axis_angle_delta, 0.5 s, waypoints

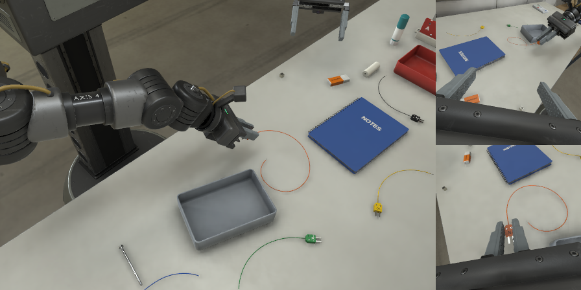R 584 70 75, 28 67 -68, 92 -39 0, 15. L 528 388 152, 49 -72 -49, -83 -56 0, 110. Camera 925 -381 725, -44 45 -78, 72 70 0

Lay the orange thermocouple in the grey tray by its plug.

right position: -0.3 -1.7 10.4; rotation: -0.04 0.03 1.00 2.9; gripper: 0.0
left position: 0.0 0.0 0.0
